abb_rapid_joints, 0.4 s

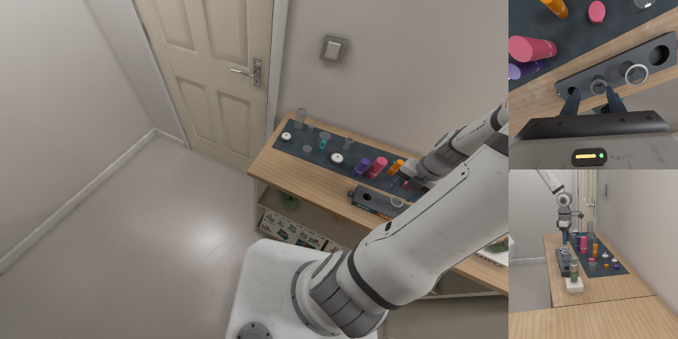R joints 34 21 124 0 35 0, 409 -237 972, 0 0 -100, -57 -82 0, 48. Torso joints 549. Base. Camera -7 166 1569, 55 12 -83, 22 -98 0
MoveAbsJ [34.3,21.2,124.1,0.4,34.5,0.4], vmax, fine, tool0;
g_MoveTo 47.9;
Set_torso [549.0];
Set_base [0.0,0.0,0.0];

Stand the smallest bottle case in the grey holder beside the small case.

MoveAbsJ [24.5,24.5,114.5,0.1,40.9,3.8], vmax, fine, tool0;
